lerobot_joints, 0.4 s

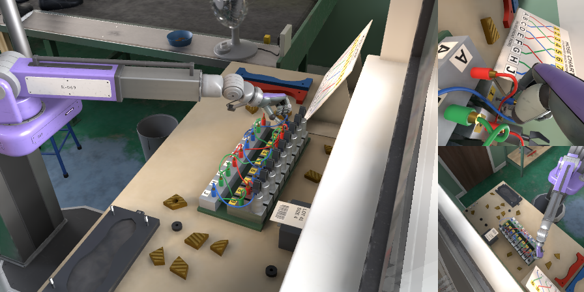R joints -23 85 224 16 -29 -76, 854 348 77, 68 -17 -71, 28 96 4, 0, tips 15 37 123, 16 61 122, 6 33 73, -8 29 65, -17 31 58. Torso joints 590. Base. Camera 1186 -884 962, -34 72 -61, 92 40 -4
{"j1.pos": -22.7, "j2.pos": 84.9, "j3.pos": 223.6, "j4.pos": 15.8, "j5.pos": -29.4, "j6.pos": -75.7, "grip.pos": 0, "thumb_x.pos": 15.0, "thumb_y.pos": 36.9, "thumb_z.pos": 122.8, "index_x.pos": 16.2, "index_y.pos": 61.3, "index_z.pos": 122.1, "middle_x.pos": 6.5, "middle_y.pos": 33.0, "middle_z.pos": 72.6, "ring_x.pos": -8.0, "ring_y.pos": 28.8, "ring_z.pos": 65.3, "little_x.pos": -17.3, "little_y.pos": 30.9, "little_z.pos": 58.3, "t1.pos": 589.9, "forward.pos": 0.0, "left.pos": 0.0, "turn_left.pos": 0.0}

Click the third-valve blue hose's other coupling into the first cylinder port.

{"j1.pos": -22.7, "j2.pos": 84.6, "j3.pos": 223.8, "j4.pos": 16.1, "j5.pos": -29.1, "j6.pos": -76.0, "grip.pos": 0, "thumb_x.pos": 15.5, "thumb_y.pos": 46.9, "thumb_z.pos": 119.4, "index_x.pos": 17.4, "index_y.pos": 52.4, "index_z.pos": 120.1, "middle_x.pos": 6.5, "middle_y.pos": 33.1, "middle_z.pos": 72.6, "ring_x.pos": -8.3, "ring_y.pos": 29.0, "ring_z.pos": 64.2, "little_x.pos": -16.5, "little_y.pos": 31.0, "little_z.pos": 59.3, "t1.pos": 589.9, "forward.pos": 0.1, "left.pos": 0.0, "turn_left.pos": 0.0}
